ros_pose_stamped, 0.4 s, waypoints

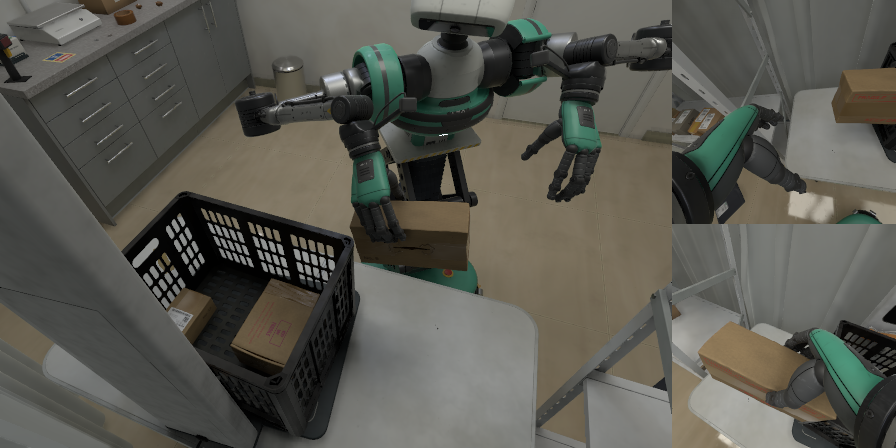R 464 -301 404, 23 44 -87, 88 -47 0, 69, tips 15 4 124, 21 89 125, 4 88 125, -13 87 122, -28 95 107. L 468 -20 440, -5 -33 -94, -99 15 0, 96, tips 15 12 123, 21 -106 124, 4 -106 126, -13 -106 122, -28 -105 102. Camera 918 -520 934, -66 14 -73, 26 96 -6
right_pose: {position: {x: 0.4643, y: -0.3008, z: 0.4038}, orientation: {x: -0.829, y: -0.496, z: -0.221, w: 0.133}}
right_gripper: {position: 0.0691}
right_thumb: {thumb_x: 0.0154, thumb_y: 0.0042, thumb_z: 0.1245}
right_index: {index_x: 0.0207, index_y: 0.0886, index_z: 0.1254}
right_middle: {middle_x: 0.0039, middle_y: 0.0881, middle_z: 0.1252}
right_ring: {ring_x: -0.0129, ring_y: 0.0875, ring_z: 0.1217}
right_little: {little_x: -0.0278, little_y: 0.0951, little_z: 0.1070}
left_pose: {position: {x: 0.4682, y: -0.0203, z: 0.4405}, orientation: {x: 0.641, y: -0.749, z: 0.111, w: 0.126}}
left_gripper: {position: 0.0960}
left_thumb: {thumb_x: 0.0150, thumb_y: 0.0122, thumb_z: 0.1228}
left_index: {index_x: 0.0212, index_y: -0.1057, index_z: 0.1242}
left_middle: {middle_x: 0.0036, middle_y: -0.1061, middle_z: 0.1256}
left_ring: {ring_x: -0.0130, ring_y: -0.1064, ring_z: 0.1217}
left_little: {little_x: -0.0281, little_y: -0.1047, little_z: 0.1020}

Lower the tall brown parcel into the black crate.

right_pose: {position: {x: 0.4446, y: -0.3543, z: 0.4425}, orientation: {x: -0.900, y: -0.361, z: -0.225, w: 0.092}}
right_gripper: {position: 0.0540}
right_thumb: {thumb_x: 0.0159, thumb_y: 0.0391, thumb_z: 0.1195}
right_index: {index_x: 0.0200, index_y: 0.0704, index_z: 0.1245}
right_middle: {middle_x: 0.0046, middle_y: 0.0769, middle_z: 0.1240}
right_ring: {ring_x: -0.0118, ring_y: 0.0826, ring_z: 0.1216}
right_little: {little_x: -0.0278, little_y: 0.0945, little_z: 0.1074}
left_pose: {position: {x: 0.4619, y: 0.0004, z: 0.4403}, orientation: {x: 0.641, y: -0.749, z: 0.107, w: 0.127}}
left_thumb: {thumb_x: 0.0153, thumb_y: 0.0114, thumb_z: 0.1232}
left_index: {index_x: 0.0214, index_y: -0.1052, index_z: 0.1249}
left_middle: {middle_x: 0.0037, middle_y: -0.1063, middle_z: 0.1256}
left_ring: {ring_x: -0.0130, ring_y: -0.1066, ring_z: 0.1216}
left_little: {little_x: -0.0287, little_y: -0.1055, little_z: 0.1012}
